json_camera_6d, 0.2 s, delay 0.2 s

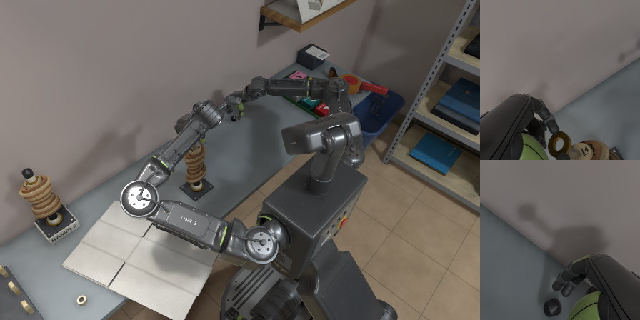R -24 -204 1616, -6 67 74, -73 -53 42, 41, tips 15 19 124, 23 75 126, 6 75 125, -10 40 67, -21 39 59. L -150 -70 1206, 0 62 79, 73 54 -42, 15, tips 17 -26 106, 17 -67 107, 6 -45 63, -10 -42 56, -22 -42 51. Base. Camera 1123, 6 -67 -74
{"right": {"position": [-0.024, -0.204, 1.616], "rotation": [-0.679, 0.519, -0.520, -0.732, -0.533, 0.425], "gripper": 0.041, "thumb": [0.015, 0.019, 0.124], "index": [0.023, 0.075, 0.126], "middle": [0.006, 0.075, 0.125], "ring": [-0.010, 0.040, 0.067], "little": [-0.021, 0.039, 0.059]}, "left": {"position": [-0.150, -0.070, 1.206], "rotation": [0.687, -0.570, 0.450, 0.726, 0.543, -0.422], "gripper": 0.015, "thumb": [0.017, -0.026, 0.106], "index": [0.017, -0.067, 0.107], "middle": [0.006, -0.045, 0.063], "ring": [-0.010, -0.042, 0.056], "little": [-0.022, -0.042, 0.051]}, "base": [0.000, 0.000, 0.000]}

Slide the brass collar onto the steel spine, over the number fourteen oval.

{"right": {"position": [-0.024, -0.205, 1.616], "rotation": [-0.679, 0.519, -0.519, -0.732, -0.533, 0.425], "gripper": 0.041, "thumb": [0.015, 0.019, 0.124], "index": [0.023, 0.075, 0.126], "middle": [0.006, 0.074, 0.125], "ring": [-0.010, 0.040, 0.067], "little": [-0.021, 0.040, 0.059]}, "left": {"position": [-0.151, -0.061, 1.215], "rotation": [0.687, -0.575, 0.443, 0.726, 0.539, -0.426], "gripper": 0.000, "thumb": [0.018, -0.032, 0.104], "index": [0.018, -0.061, 0.105], "middle": [0.006, -0.045, 0.062], "ring": [-0.011, -0.043, 0.056], "little": [-0.021, -0.041, 0.051]}, "base": [0.000, 0.000, 0.000]}
